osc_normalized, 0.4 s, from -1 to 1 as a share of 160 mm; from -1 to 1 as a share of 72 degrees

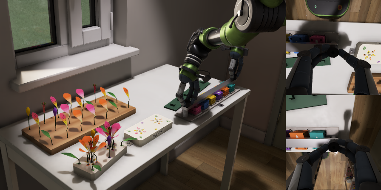R 388 -314 73, 0 0 -100, 10 -100 0, 21, tips 0 -20 145, 12 18 146, -12 18 145. L 388 76 72, 0 -1 -100, 6 100 -1, 20, tips 0 20 144, 12 -18 146, -12 -18 146. Base. Camera -185 1027 608, 58 -70 -43, -76 -65 4

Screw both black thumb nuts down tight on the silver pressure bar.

[0.003, -0.004, 0.000, -0.003, 0.001, -0.673, 0.90, 0.000, -0.008, 0.001, 0.000, 0.000, 0.000, 0.000, 0.000, 0.000, 0.006, 0.001, 0.000, -0.001, 0.000, -0.667, 0.91, 0.000, 0.006, 0.004, 0.000, -0.007, 0.001, 0.000, -0.009, 0.002, 0.000, 0.000, 0.000]
